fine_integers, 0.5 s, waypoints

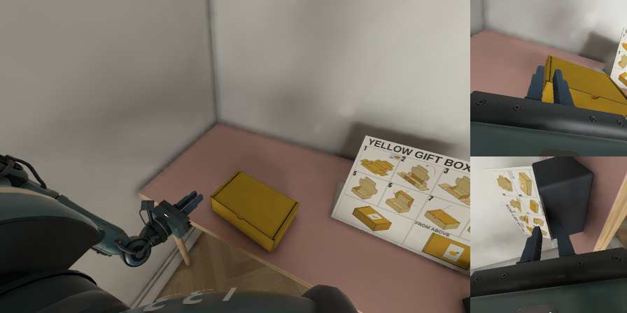R 325 -511 76, 96 27 -12, -11 -3 -99, 23. L 399 294 125, 97 -22 -4, -22 -97 9, 16. Base. Head 24 41. Camera 107 34 616, 69 30 -66, 40 -92 0
32506,-51122,7607,-14220,10799,-9599,2334,39939,29412,12500,21106,-1424,20170,1600,0,0,0,4107,7142

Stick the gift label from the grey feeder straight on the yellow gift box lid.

32547,-51111,7580,-14225,10822,-9600,223,39940,29421,12465,21105,-1425,20169,1600,1,-1,-1,4105,7142
